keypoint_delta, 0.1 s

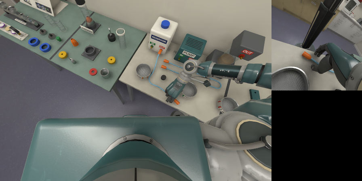R 232 620 158, 7 99 -10, -67 -3 -74, 38, tips 15 20 125, 24 73 125, 6 74 125, -10 40 66, -21 39 59. Base. Camera 641, 0 95 31, 100 0 0

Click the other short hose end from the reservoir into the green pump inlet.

R516500490504501504501501495t500500500i500500500m500501500r500500500l501500500
